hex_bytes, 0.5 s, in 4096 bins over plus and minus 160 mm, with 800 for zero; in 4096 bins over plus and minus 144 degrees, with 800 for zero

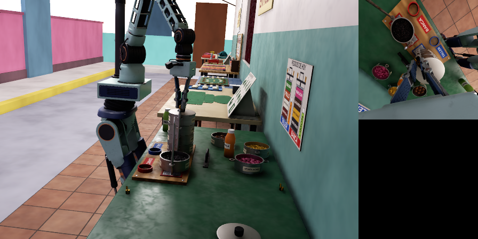R 23 290 1403, 0 100 0, -87 0 49, 13. Base. Camera 548, 1 25 97, 100 -5 0

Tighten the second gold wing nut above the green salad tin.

8088068017FF801B92FFF800800800
